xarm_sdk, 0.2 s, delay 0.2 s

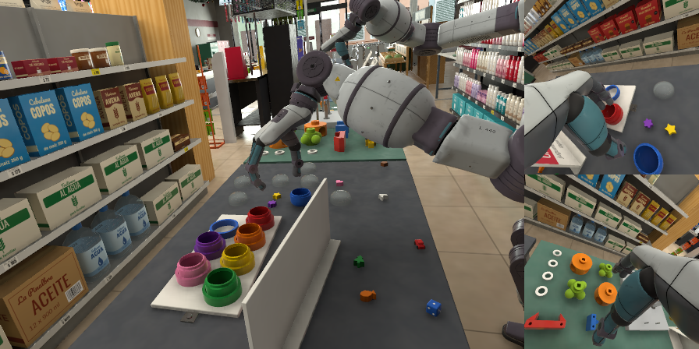R 763 58 272, 0 0 -100, 100 0 0, 119, tips 21 -14 152, 30 130 154, 6 130 155. L 624 700 109, 1 0 -100, -48 -88 0, 83, tips 21 -6 153, 30 -109 155, 5 -110 154. Base. Camera 179 1320 402, 58 -73 -35, -80 -58 -12
right.set_servo_cartesian([763.1, 58.3, 271.8, -180.0, 0.0, 90.0])
right.set_gripper_position(850)
right.move_thumb(21.3, -13.6, 151.9)
right.move_index(29.9, 129.6, 153.6)
right.move_middle(5.7, 130.2, 154.5)
left.set_servo_cartesian([623.9, 699.9, 108.6, -179.7, -0.7, -28.5])
left.set_gripper_position(591)
left.move_thumb(21.4, -6.3, 153.0)
left.move_index(29.9, -109.2, 154.9)
left.move_middle(5.3, -109.6, 154.5)
base.move(0.0, 0.0, 0.0)

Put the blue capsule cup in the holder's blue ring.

right.set_servo_cartesian([763.4, 58.2, 271.7, -180.0, 0.0, 90.0])
right.move_thumb(21.2, -13.5, 151.9)
left.set_servo_cartesian([611.4, 635.2, 83.3, -180.5, 0.0, -15.8])
left.set_gripper_position(592)
left.move_thumb(21.5, -6.0, 153.1)
left.move_index(29.9, -109.4, 154.9)
left.move_middle(5.4, -109.9, 154.2)
